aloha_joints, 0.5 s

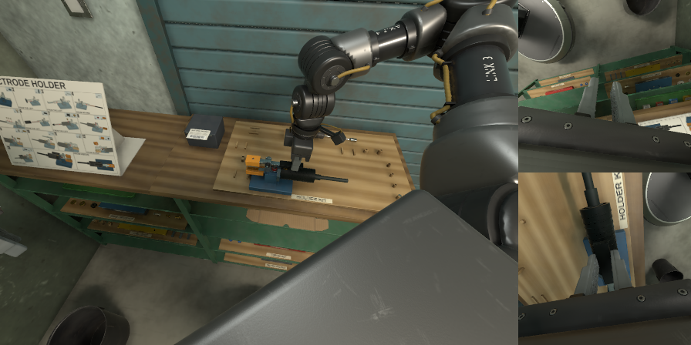R joints 113 53 -121 129 -70 3 -68, 414 -333 120, 2 4 -100, -79 62 0, 19. L joints 121 41 -119 118 -72 17 97, 469 297 194, 0 0 -100, 91 40 0, 20. Torso joints 755. Base. Head -30 52. Camera 115 -38 594, 53 -31 -79, -50 -87 0
[2.118, 0.719, -2.083, 2.056, -1.262, 0.299, 1.694, 0.18, 1.978, 0.917, -2.107, 2.255, -1.216, 0.048, -1.190, 0.17, 0.755, 0.000, 0.000, 0.000, -0.523, 0.905]

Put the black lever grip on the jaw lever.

[2.118, 0.719, -2.084, 2.055, -1.262, 0.298, 1.692, 0.18, 1.973, 0.903, -2.102, 2.245, -1.213, 0.051, -1.186, 0.00, 0.755, 0.000, 0.000, 0.000, -0.522, 0.905]
